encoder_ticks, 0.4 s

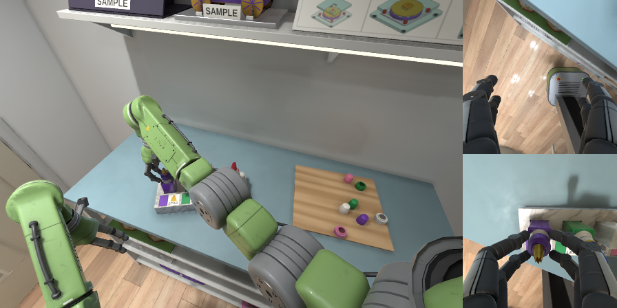R joints -33 53 31 22 130 135 -106, 592 136 131, 0 0 -100, -1 -100 0, 29, tips 18 -22 146, 18 23 146, -18 23 146, -18 -23 146. L joints 23 -38 92 64 75 -164 141, 395 334 74, 0 0 -100, 0 -100 0, 126, tips 18 74 147, 18 -74 147, -18 -74 147, -18 74 147. Torso joints 700. Base. Head -10 45. Camera 114 -12 679, 70 -12 -71, -17 -99 0
1671,2654,2397,2303,3522,3583,837,29,18,-22,146,18,23,146,-18,23,146,-18,-23,146,2314,1621,3092,2776,2897,178,3654,126,18,74,147,18,-74,147,-18,-74,147,-18,74,147,700,0,0,2048,1935,2559

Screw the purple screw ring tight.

1671,2656,2393,2302,3523,3581,839,18,18,-16,145,18,13,145,-18,14,145,-18,-14,145,2315,1621,3092,2776,2897,178,3654,126,18,74,147,18,-74,147,-18,-74,147,-18,74,147,700,0,0,2048,1935,2559
